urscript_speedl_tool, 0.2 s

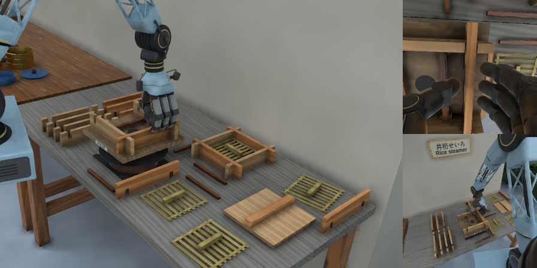R -104 663 1333, 5 100 -5, 66 -7 -75, 26, tips 0 -26 176, 30 23 179, 0 23 178, -30 23 178. Base. Camera 847, 3 46 89, 100 -6 0

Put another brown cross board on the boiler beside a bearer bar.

speedl(in_tool([0.079, -0.130, -0.115, 0.00, 0.00, 0.00]), a=5)
rq_move(211)
set_thumb([0.000, 0.000, 0.000])
set_index([0.000, 0.000, 0.000])
set_middle([0.000, 0.000, 0.000])
set_ring([0.000, 0.000, 0.000])
set_base([0.000, 0.000, 0.00])
